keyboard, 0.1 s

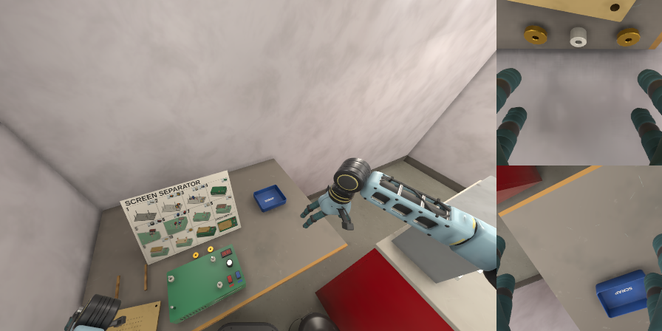R 257 518 284, 0 100 0, -100 0 0, 112, tips 19 -66 131, 19 66 131, -19 66 131, -19 -66 131. L -502 701 -12, -62 73 -27, 40 0 -92, 91, tips 18 54 132, 19 -53 131, -19 -55 132, -19 55 131. Base. Head 0 43. Camera 785, 0 68 73, 100 0 0

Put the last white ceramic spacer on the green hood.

L> a2 f3 s1 x20 thumb 0 -3 0 index 0 4 0 middle 0 3 0 ring 0 -3 0
